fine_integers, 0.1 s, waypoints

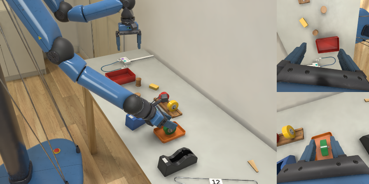R 644 -385 867, 78 10 -62, 13 -99 0, 44. L 553 41 1034, 3 -3 -100, -100 7 -3, 94. Base. Camera 296 -1163 1578, 21 80 -56, 97 -24 2
64403,-38464,86665,-27729,-1867,-13403,4371,55263,4074,103401,21456,-22918,719,9400,0,0,0

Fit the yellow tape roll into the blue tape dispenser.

64425,-38484,86622,-27690,-1816,-13381,4371,55238,4095,103424,21458,-22920,726,9400,4,-27,-1
